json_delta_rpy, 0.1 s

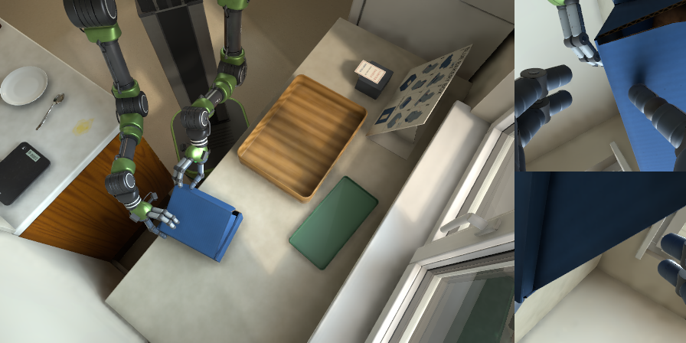R 697 -227 911, 71 60 -37, -5 57 82, 96, tips 0 -57 145, 12 56 147, -12 56 146. L 580 -117 995, 72 -60 -35, 3 52 -85, 46, tips 0 32 146, 12 -31 146, -12 -31 147. Base. Camera 1046 45 2120, -36 8 -93, 28 96 -3

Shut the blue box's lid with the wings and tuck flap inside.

{"right": {"grip": 0.75}, "left": {"position": {"x": -1.8, "y": 1.9, "z": 8.3}, "grip": 0.35, "thumb": {"thumb_x": 0.0, "thumb_y": -1.3, "thumb_z": -0.3}}}
